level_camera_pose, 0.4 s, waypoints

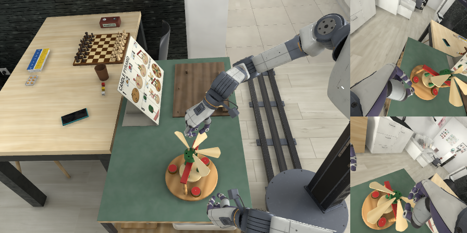R 13 816 590, -2 100 -3, -93 -3 -36, 3, tips 18 34 106, 18 60 108, 6 43 73, -10 40 65, -21 39 59. L 65 890 374, 0 57 82, 87 -41 28, 0, tips 15 -37 124, 16 -57 126, 6 -44 74, -10 -40 66, -22 -39 59. Base. Camera 1084, -7 77 64, 100 9 0
R503704397498600497407497464003t500500500i500500500m500500500r500500500l500500500 L516723344500557582587459528000t500500500i500500500m500500500r500500500l500500500 B500500500

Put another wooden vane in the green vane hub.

R514705421499600499400499506004t500499501i500501500r500500501 Lr500500499
